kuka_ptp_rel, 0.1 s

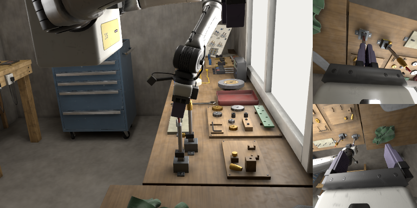R joints 101 41 -84 119 104 -98 80, 424 -146 488, 0 0 -100, 0 -100 0, 94. L joints 95 3 -127 119 90 -50 110, 276 -15 204, -22 0 -97, 0 100 0, 5. Torso joints 670. Camera 327 -931 555, -12 94 -33, 99 10 -7

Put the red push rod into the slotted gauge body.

L: PTP_REL {A1 -0.21, A2 -0.11, A3 -0.11, A4 -0.13, A5 -0.22, A6 0.06, A7 0.11}
L: GRIP(0.2)
